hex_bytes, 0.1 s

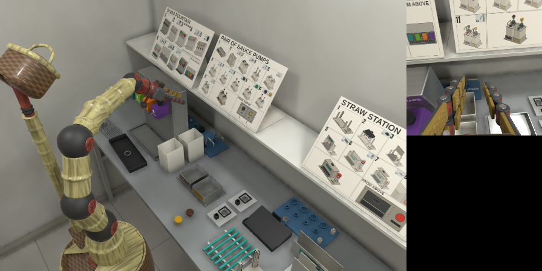R -130 942 1352, 63 63 45, 57 1 -82, 34. Base. Camera 1398, -1 65 76, 100 2 0

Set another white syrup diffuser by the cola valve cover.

7E89388D37A97FE84BBDC800800800
